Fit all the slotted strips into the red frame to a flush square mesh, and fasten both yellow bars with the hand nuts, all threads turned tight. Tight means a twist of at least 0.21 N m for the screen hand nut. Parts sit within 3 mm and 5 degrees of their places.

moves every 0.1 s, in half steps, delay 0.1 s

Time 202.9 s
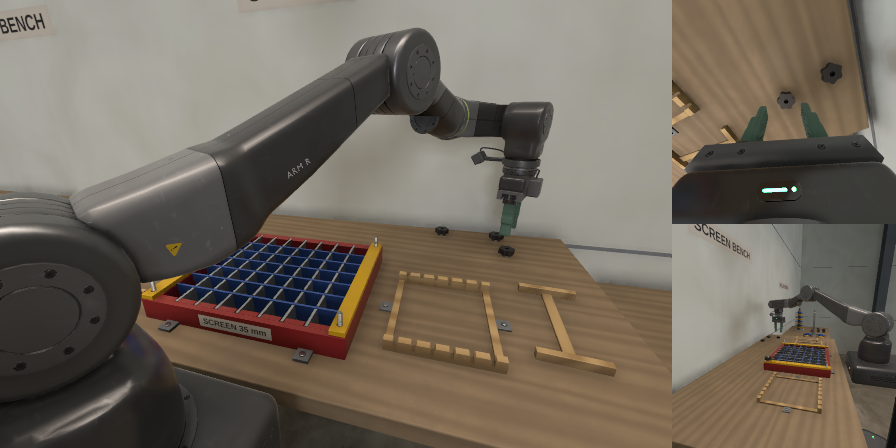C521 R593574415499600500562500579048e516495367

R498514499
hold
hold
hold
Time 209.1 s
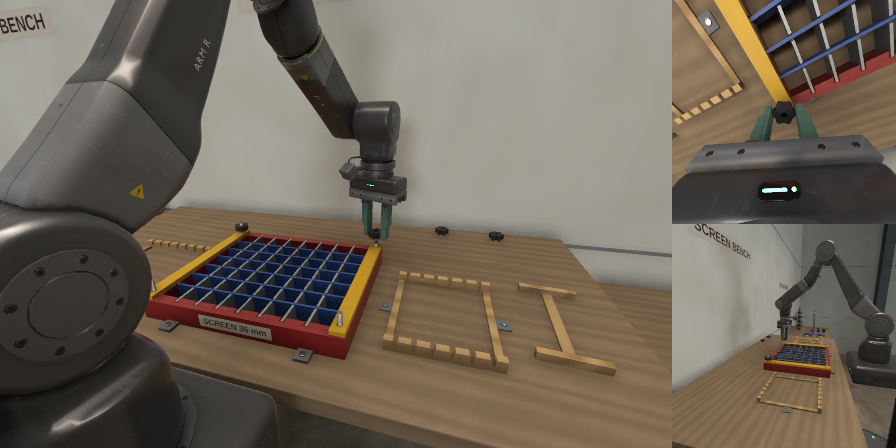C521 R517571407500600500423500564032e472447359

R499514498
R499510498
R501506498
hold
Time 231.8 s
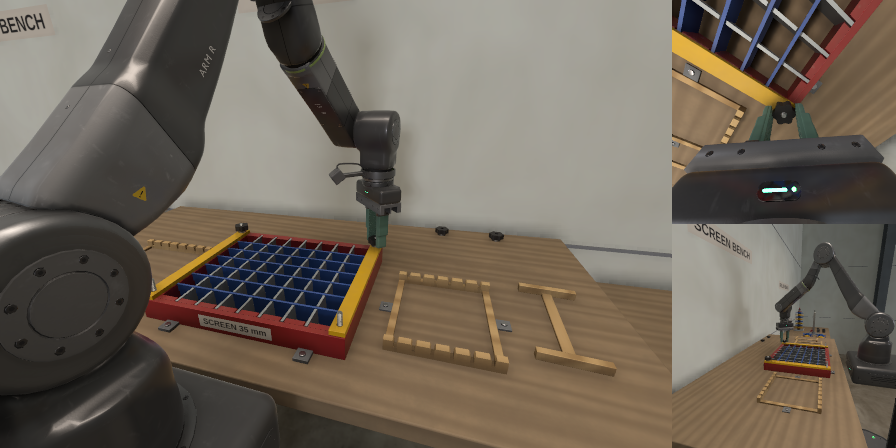C521 R517574407500600500485500599032e473449361

R498498499500620500500
R498498499500620500500
R498498499500620500500
R498498499500622500500
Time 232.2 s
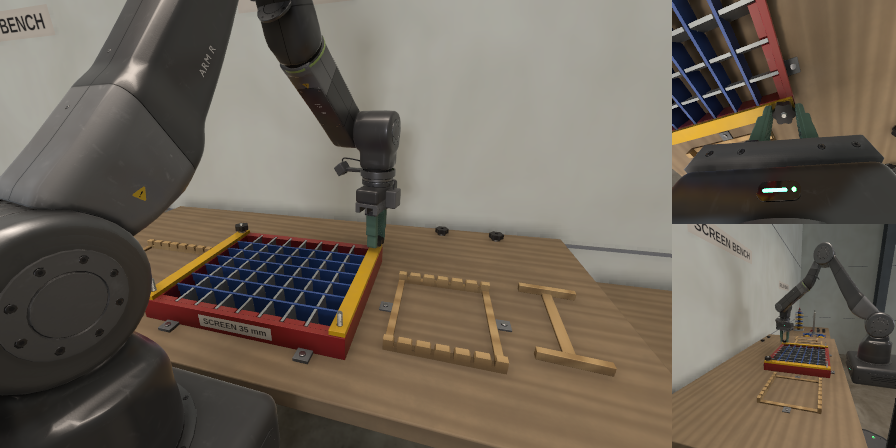C521 R517574407500600500568500574032e473449361

R498498499500622500500
R498498499500620500500
R498498499500620500500
R498498499500620500500
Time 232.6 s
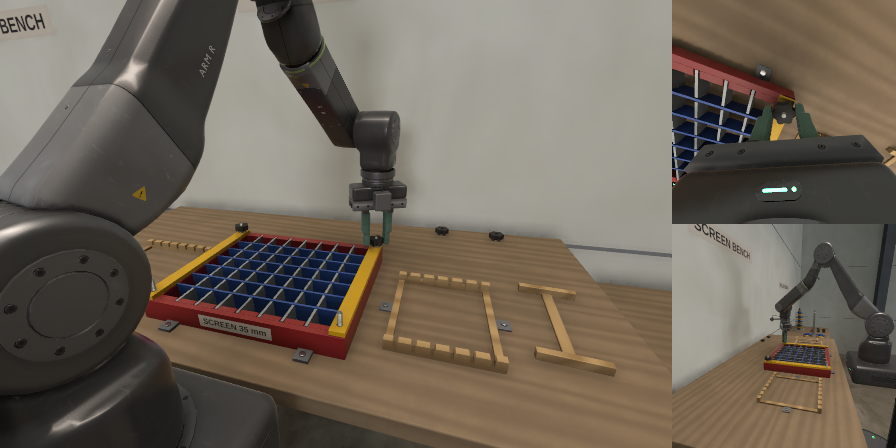C521 R517574407500600500600500493032e473449361

R498498499500620500500
R498498499500622500500
R498498499500622500500
R498498499500620500500
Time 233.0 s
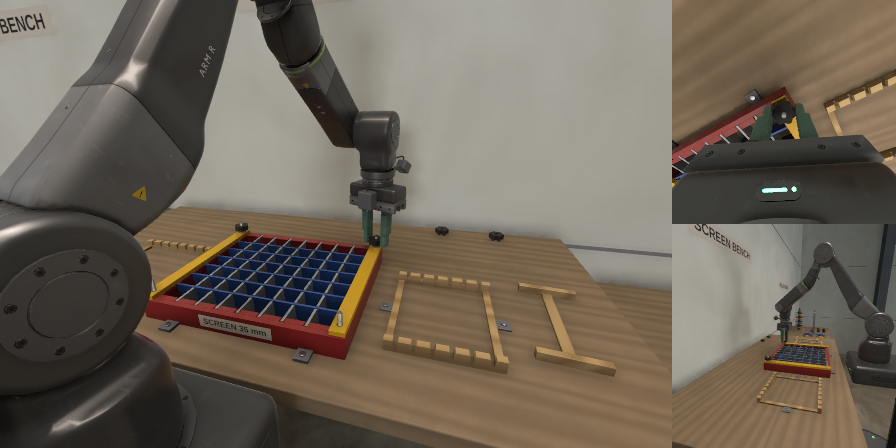C521 R517574407500600500557500418032e473449361

R498498499500620500500
R498498499500620500500
R498498499500622500500
R498498499500622500500
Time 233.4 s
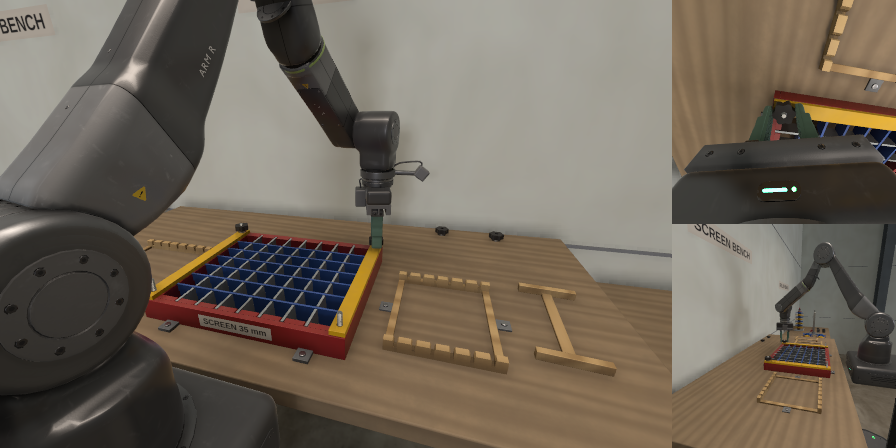C521 R517575407500600500472500404032e473449361

R498498499500620500500
R498498499500620500500
R498498499500620500500
R498498499500618500500
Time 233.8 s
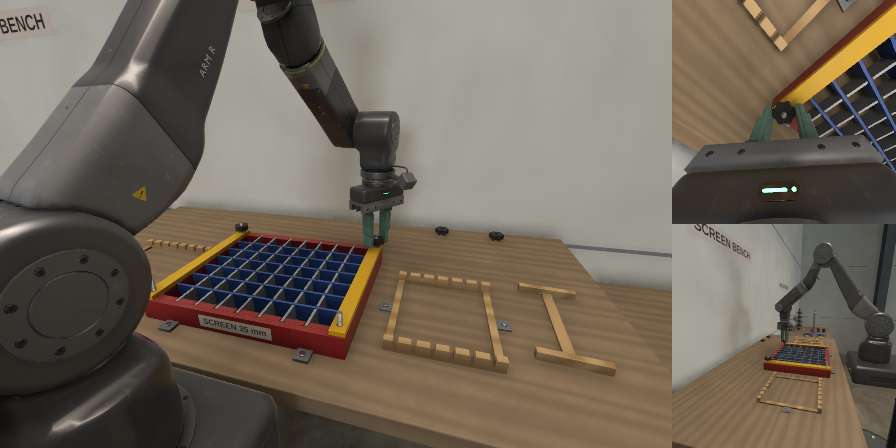C521 R517575407500600500408500462032e473449361

R498498499500602500500
R498498499500578500500
R498498499500544500500
R498498499500516500500
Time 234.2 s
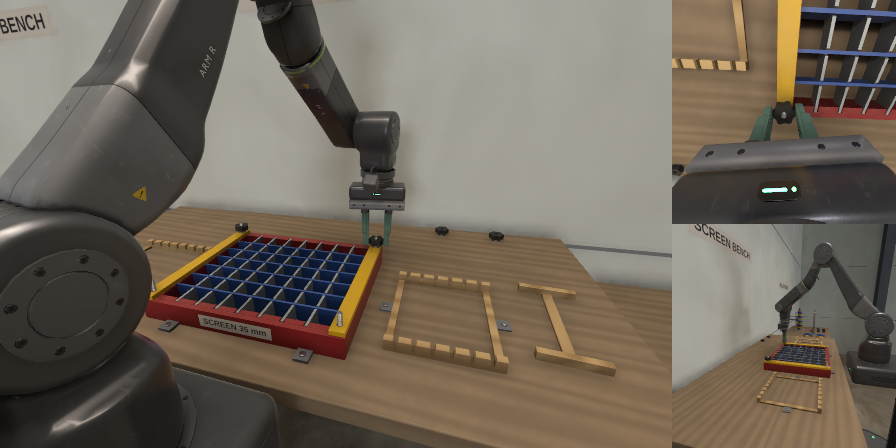C521 R517575407500600500404500527032e473449361

hold
hold
R498498499500500500510
R498498499500500500507
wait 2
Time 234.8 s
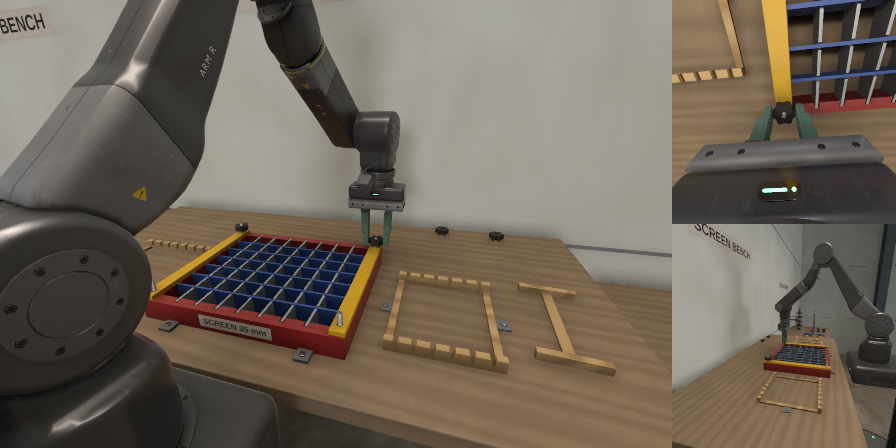C521 R517575407500600500405500531032e473449361

hold
hold
R499500498500498500500
R499500498500486500500
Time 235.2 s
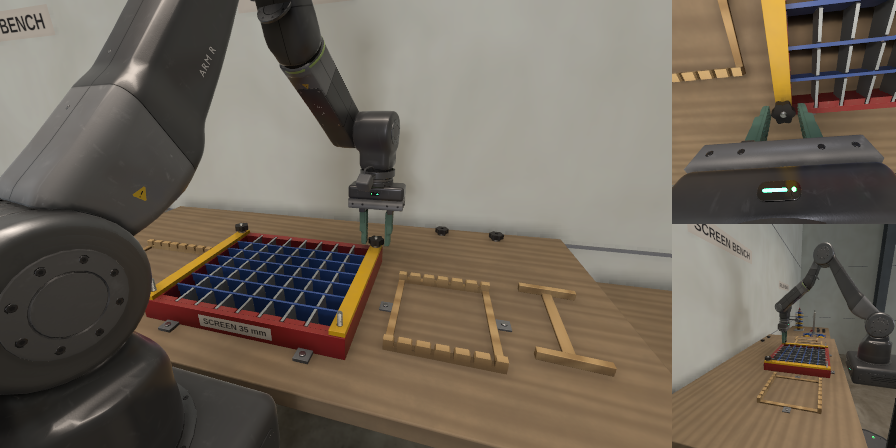C521 R517575407500600500405500530039e473449361

R499498498500466500500
R499498498502430501500
R498498499502398501500
R500498500500384500500
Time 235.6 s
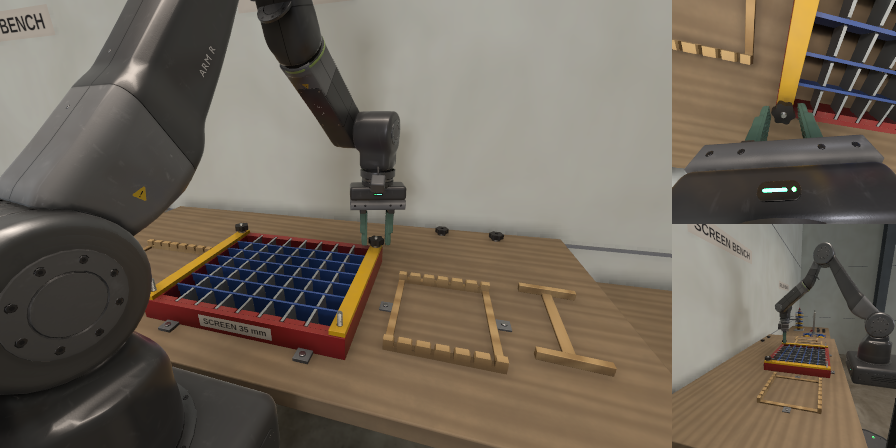C521 R517575407500600500402500482039e473449361

R498498499500380500500
R499500498500378500500
R499498498500378500500
R499498498500380500500
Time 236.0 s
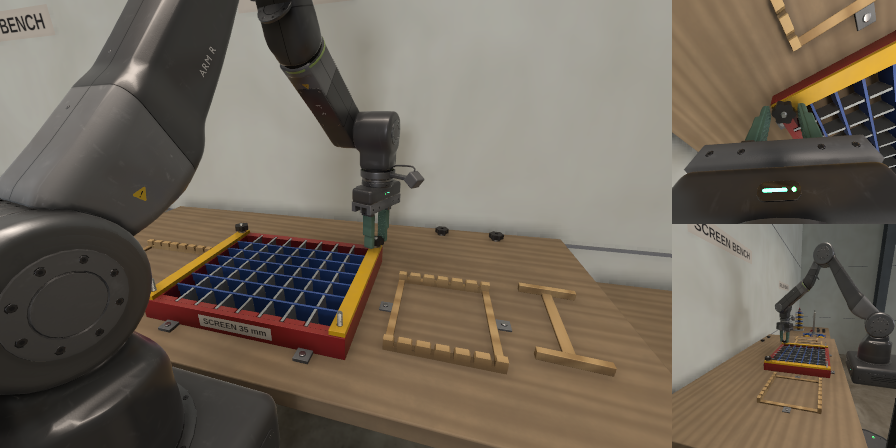C521 R517575407500600500452500412039e473449361

R498498499500380500500
R498498499500380500500
R500498500502386501500
R501498498502414501500
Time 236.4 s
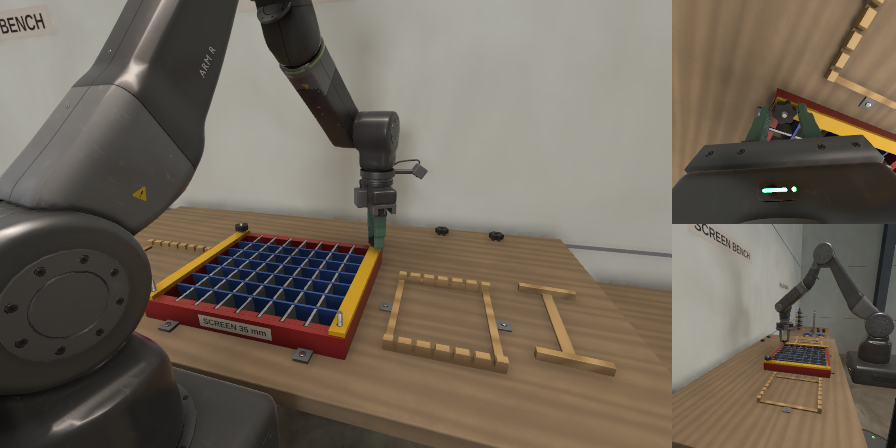C521 R517575407500600500537500407039e473449361

R499500498500448500461
R499500498500476500500
hold
hold
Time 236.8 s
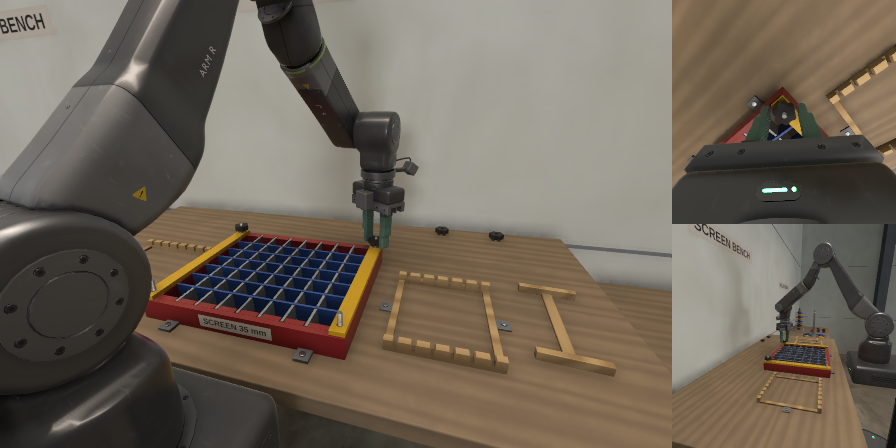C521 R517575407500600500558500419032e474449361

R498498499
hold
R498498499500502500500
R498498499500514500500
R498498499500534500500
R498498499500570500500
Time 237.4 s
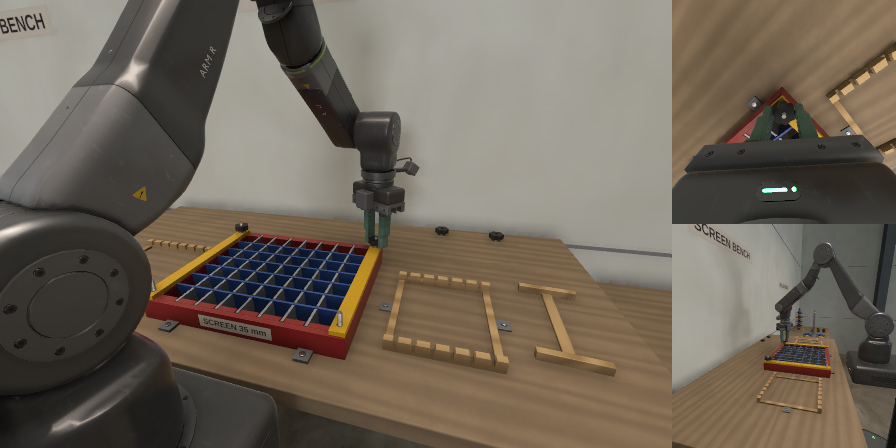C521 R517575407500600500552500414032e474449361

R498498499500602500500
R498498499500616500500
R498498499500620500500
R498498499498622499500
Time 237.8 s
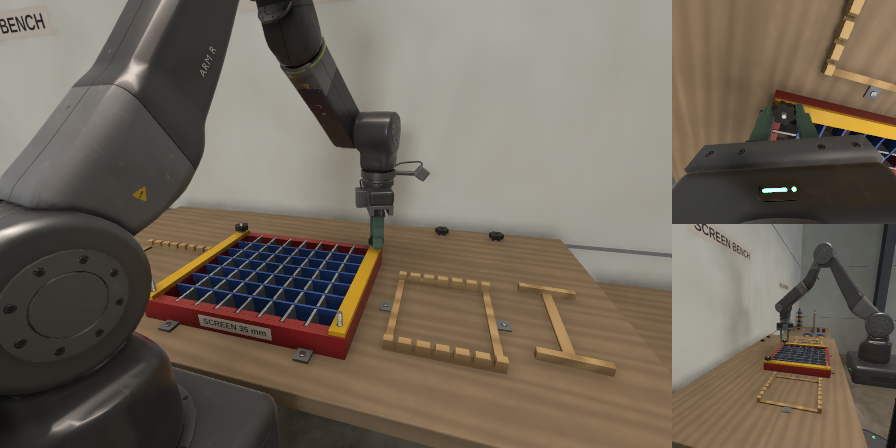C521 R518575407500600500480500402032e474449361

R498498499500622500500
R498498499500620500500
R498498499500620500500
R498498499500622500500
